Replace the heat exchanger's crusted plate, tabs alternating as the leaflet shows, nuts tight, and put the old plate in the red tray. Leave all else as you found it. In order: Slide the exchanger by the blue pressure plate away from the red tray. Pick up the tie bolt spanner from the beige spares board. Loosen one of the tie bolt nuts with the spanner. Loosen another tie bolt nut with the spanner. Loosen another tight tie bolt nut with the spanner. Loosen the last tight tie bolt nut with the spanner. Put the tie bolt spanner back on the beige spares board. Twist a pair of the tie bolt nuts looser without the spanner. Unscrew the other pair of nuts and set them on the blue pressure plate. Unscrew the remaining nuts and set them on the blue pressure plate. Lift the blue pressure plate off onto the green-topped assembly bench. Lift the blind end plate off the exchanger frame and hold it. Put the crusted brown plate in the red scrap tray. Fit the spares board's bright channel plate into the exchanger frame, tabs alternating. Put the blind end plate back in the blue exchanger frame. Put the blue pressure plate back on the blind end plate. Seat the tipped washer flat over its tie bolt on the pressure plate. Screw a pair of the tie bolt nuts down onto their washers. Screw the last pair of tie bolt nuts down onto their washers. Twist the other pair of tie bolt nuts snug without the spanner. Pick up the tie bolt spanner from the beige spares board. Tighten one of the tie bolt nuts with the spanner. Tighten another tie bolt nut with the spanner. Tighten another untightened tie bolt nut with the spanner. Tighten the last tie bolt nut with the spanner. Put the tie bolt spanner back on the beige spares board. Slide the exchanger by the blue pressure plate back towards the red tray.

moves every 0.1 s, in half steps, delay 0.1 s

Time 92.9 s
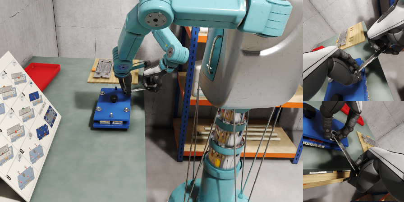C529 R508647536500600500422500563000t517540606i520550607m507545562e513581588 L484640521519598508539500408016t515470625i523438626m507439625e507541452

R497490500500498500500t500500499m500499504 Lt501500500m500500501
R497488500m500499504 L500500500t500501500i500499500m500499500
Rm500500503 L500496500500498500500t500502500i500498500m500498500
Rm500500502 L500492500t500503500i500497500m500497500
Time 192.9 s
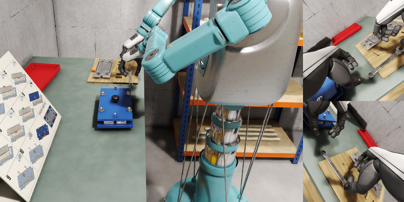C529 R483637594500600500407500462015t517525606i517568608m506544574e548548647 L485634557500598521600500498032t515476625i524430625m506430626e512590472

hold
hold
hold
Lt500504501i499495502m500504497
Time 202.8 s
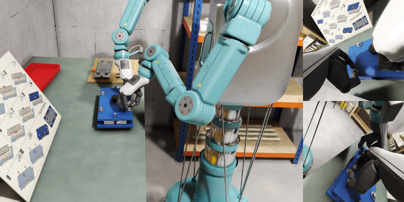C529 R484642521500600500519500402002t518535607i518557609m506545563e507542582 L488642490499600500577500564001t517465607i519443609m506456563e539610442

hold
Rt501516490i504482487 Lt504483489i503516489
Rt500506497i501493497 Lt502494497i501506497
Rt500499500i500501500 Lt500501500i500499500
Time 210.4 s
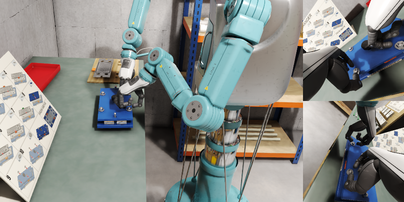C529 R484641521500600500456500410011t518528607i517565608m507543574e508540589 L488642490500600500600500507010t517471607i518435608m507457573e542603423

R502498507501614501500e514610555 L497496503501616499500
R502500507503612500500e522638529 L499498501501612499500
R500502508503608500500e521622489 L497500500501608499500
R499504504501604501500 L497502500503604500500
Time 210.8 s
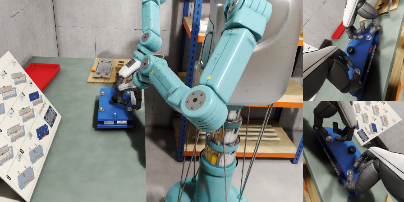C529 R485641522501600500405501470011t518528607i517565608m507543574e511563595 L488641490500600498574499433010t517471607i518435608m507457574e536587408

R499504501500600503500 L497502500503600500500
R500504500501594501500e509546426 L497500500501592499500
R500502500501562501500 L497498503501562499500
R500500497501526501500
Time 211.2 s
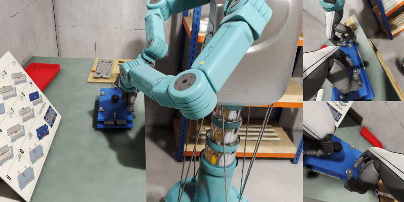C529 R485641523501600499407501537011t518528607i517565608m507543574e513573583 L487641491500600499516499401010t517471607i518435608m507457574e528579409

L501500501501506499500
hold
hold
hold
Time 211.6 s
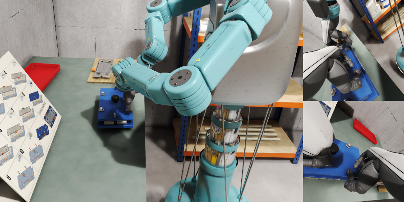C529 R485641522500600500409501541011t518528607i517565608m507543574e513573582 L487641491500600500510500401010t517471607i518435608m507457574e527579409

hold
R500504500501516501500t499502500i500497500 L500504500500512500500t500498500i500502500
R500508500501530501500t500505500i501495500 L500508500500522500500t501495499i501505500
Ri501495500
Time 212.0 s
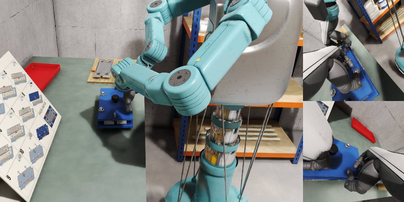C529 R485642522500600500414500551008t518530607i518563608m507543574e514575580 L487642491500600500503500400008t517470607i518437608m507457574e526580410

R500502500500502500500i501495500 L500504500500500500500i500505500
R499500501500492500500i501495500 L500502500499492501500t500498500i500505500
R499500501500490500500t499502500i500495500 L500500500500490500500i501505500
R500500500500490500500t499502500i500495500 L500500500500490500500t500498500i501505500
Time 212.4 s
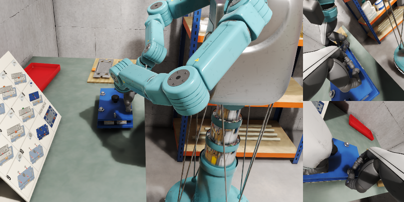C529 R485642523500600500413500549002t518533607i519557608m507543574e514575580 L487642491500600500505500400002t518466606i518442608m507457574e527580410

R500500500500490500500t500499499i500499499 L499500499500490500500t500498498i501504497
R500502500500490500500t501507495i502492495m500500499 L500500497500490500500t501489493i502511492m500500497
R500502500500490500500t502515490i504485489m500500497 L500502497500490500500t503482488i504518486
R501500499500490500500t502522486i504480485 L500500497500490500500t503480487i504520485m500500497
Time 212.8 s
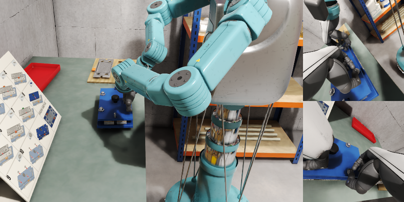C529 R485643523500600500410500543002t518533606i519557608m507544573e514574582 L487643491500600500512500401001t517466606i518442608m507456572e528580410

R501500499500486500500t502521487m500500497e495488511 L500500497500484500500t503478487i505522485m500500497
R499500499500458500500t502522486i505479485m500500497 L500500497500458500500m500500497
R499500499500428500500t502522486m500500497 L501502496499428501500m500500497
R497500497500410500500m500500497e492458567 L501502496500410500500i505522484m500500497
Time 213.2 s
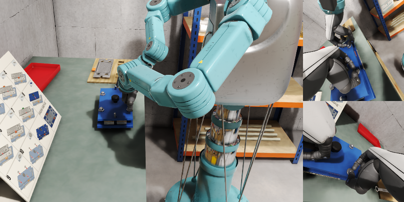C529 R484642523500600500401500516001t519534607i518557608m507544569e512571588 L487642491500600499539500408001t517465607i518442609m507456568e531581408

R499500499500404500500 L501502496500404500500
R499500499500402500500m500500497e498448558 L501502496500402500500m500500497
R500502497501402499500 L501502496500400500500
R500502497501402499500e492436520 L503502494501400501500m500500497
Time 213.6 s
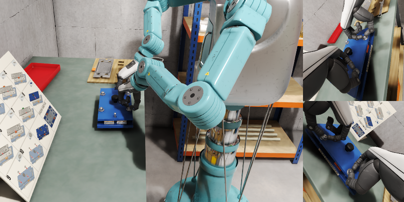C529 R484642522500600500414500449001t519534607i518557609m507544566e511560599 L487642491500600499588500453001t516465607i518442609m507456565e539593412

R503502497500404497500m500501498 L503502494501400501500
R504504498499406499500 L503502494500404500500e510564583
R503502497499410501500 L504502496499408499500t504479485m500499499
R500500497499432501500e487422406 L504502496499430499500
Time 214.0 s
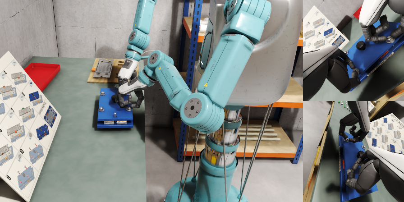C529 R484642522500600499464499407002t518534607i518557609m507545564e508542591 L487642490500600500598500519001t517466607i518443609m507456563e541606428

R501500499500460500500e496472449 L504502496500458500500
R501500501503476500500e500498489 L504502498500476500500
R503502503503482500500t501520487m500501499 L504502498500480500500
R501502501503482500500t501521485i505478483 L504502498500482500500
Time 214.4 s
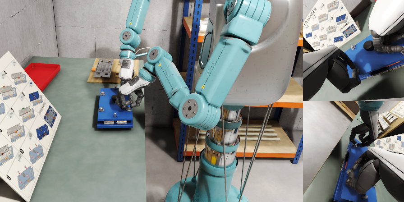C529 R484642521500600500487500401002t518534607i518557609m507545564e507539584 L488642490500600500591500542002t518466607i518443609m507455563e542609436

R501502501500482500500m500500499 L504502498499482499500
R501502501500482500500 L504502498499482499500
R501502501500482500500 L504502498499482499500
R501502501500482500500e500508497 L504502498500482500500
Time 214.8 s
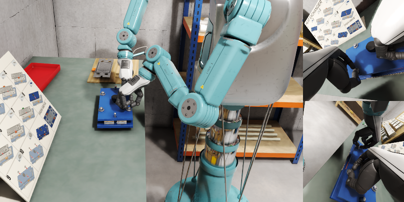C529 R484642521500600500500500400002t518534607i518557609m507545563e507539582 L488642490500600500584500554002t518466607i518443609m507455563e542611440

R503502503500482500500 L504502498500482500500
R502502504500484500500 L504502498500486500500
L504502498499492499500
hold
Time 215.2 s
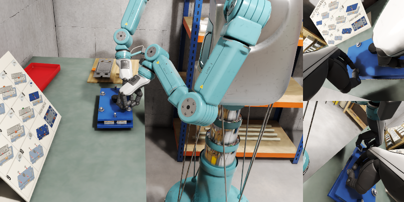C529 R484642521501600500510500401001t518534607i518557609m507545563e507540581 L488642490499600500578500562002t518466607i518443609m507455563e542612443

hold
Rt501519489i504480486 Lt502481489i504519486
Rt501508495i502491495 Lt501492496i502509495
Rt500499500i500500501 Lt500501500i500499500
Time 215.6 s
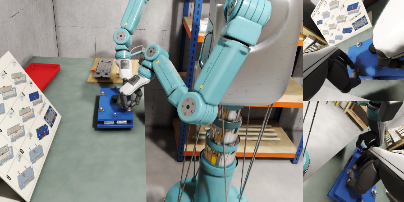C529 R484642521501600500510500401001t518535607i519557609m507545563e507540581 L488642490500600500578500563002t518466607i519443609m507455563e542612444

Ri500501500
Rt500497500i499502500 Lt499502500i499498500
Rt500496500i499502499 Lt499503500i499497500
Rt500496500i499503499 Lt500503500i500497500
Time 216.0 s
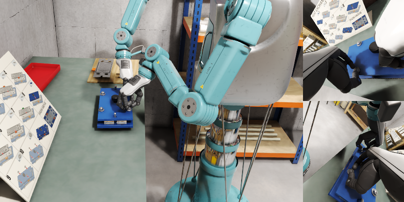C529 R484642522501600500511500401005t518532607i518560609m507545563e507540582 L488642490500600499578500563004t518467607i518441609m507455563e542612443

Rt500498500i500502500 Lt500501500i499497500
R499500499500504500500i500502500 L499500501501504501500m500501504
R499496499501540501500m500500501e501494525 L497496500501538501500t500499500i500499499m500501506e494486453
R499494499499584501500t500501500m500499505 L497494500500584500500i500500499m500500507
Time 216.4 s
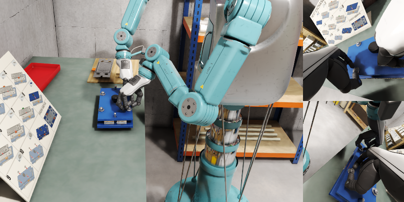C529 R484642522501600501500501400008t518531607i518562608m507545563e507540583 L488642490500600500584500555006t518468607i518438609m507456566e542611440

R499490499499610501500i500499500m500499506 L497492500499612499500m500500506
R500492500499616501500t500502499m500500506e504520542 L499492501501618499500m500500505e492428380
R501496501500616500500i500499499m500500506e507570554 L497494500501618499500m500500502e487416389
R502500507501616499500m500500505e514616552 L499496501501618499500m500500502
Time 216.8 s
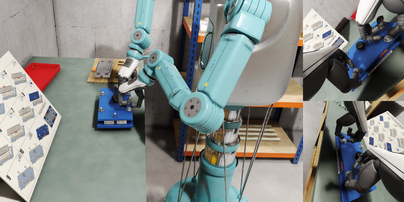C529 R484641521500600499428499430006t518532606i518562608m507544570e508544593 L488641490500600499597500477006t518468607i518438608m507457572e540598417

R500500508503612500500m500500502e519628518 L499498501501614499500m499500502
R499502507503610500500m499500502 L499500501503610500500
R500504503501606501500 L497500500503604500500
R501504499501600501500e505552428 L496500502503598500500
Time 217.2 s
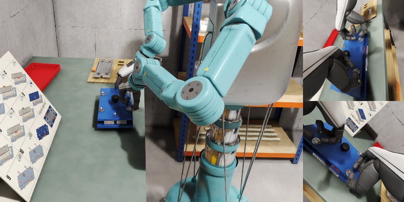C529 R484641523501600499400501502005t518533606i518562608m506544573e511565591 L488641490500600498553499415006t518468607i518438608m506457574e533582407

R501504499501594501500m500500501 L496500502503594500500
R500502500503566503500 L497500503503568500500
R500502500503530503500 L497498503503532500500
hold
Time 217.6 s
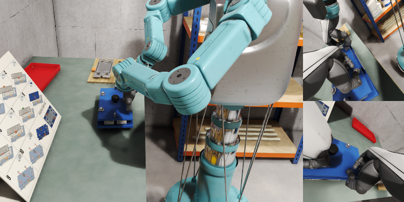C529 R485641522500600500412500547005t518533606i518562608m506544574e512572580 L487641491500600500508500400006t518468607i518438608m506457574e526578409

R500500500 L500500500
hold
hold
R500504500500508500500t500501500i500499500 L500504500499504499500t499499500i500502500
R500508500500514500500t500504500i501495500 L500508500499506499500t500495500i501505500
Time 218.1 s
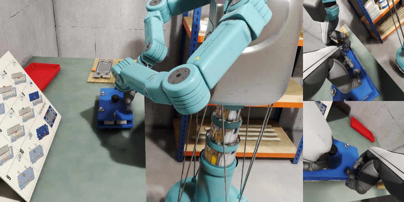C529 R485641523500600500412500547005t518533606i518562608m506544574e512572580 L487641491500600500508500400006t518468607i518438608m506457574e526578409

R500506500500508500500 L500506500500502500500i501505500e496496502
R500502500500496500500i500495500 L500502500500494500500t500496500i501506500
R499500501500492500500t500498500i499500500 L500500500500490500500t500502499i500501499
R499500501500490500500t500507496i501492496m500500499 L500502500500490500500t500493495i501508495m500500499
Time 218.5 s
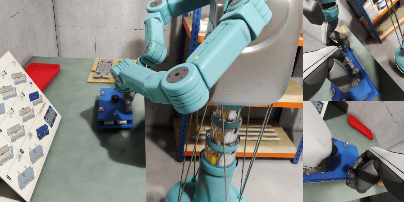C529 R485642522500600500413500550001t518535607i518558608m506544574e513573579 L487642491500600500509500400001t518466608i519442609m506457574e526578409

R497500500500490500500t501515491i503485490m500500497 L500502500500490500500t502485489i503515489m501500497
R499500499500484500500t502521486i504481486e495488511 L500500500500486500500t503479487i505520486
R497500500500456500500m500500497 L501500499500456500500m500500497e529520489
R496500499500422500500t502522485i504479485m500500497 L500500497500424500500t504478486i505521485m500500497e555546491
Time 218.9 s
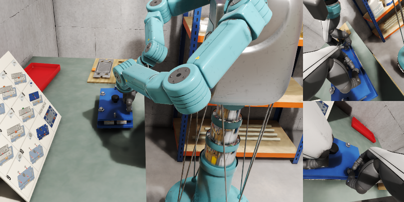C529 R485642523500600500409500541001t519534606i519558608m506544571e512570583 L487642491500600500519500402001t517466606i518442608m507457571e529579408

R496500499500404500500m500500497 L500500497500406500500t504478486m500500497
R497500497499400499500m500500497 L501500496500400500500m500500497
R497502497499400499500m500500497e505472571 L501500496500400500500
R499502499500400500500 L501502496500400500500m500500497
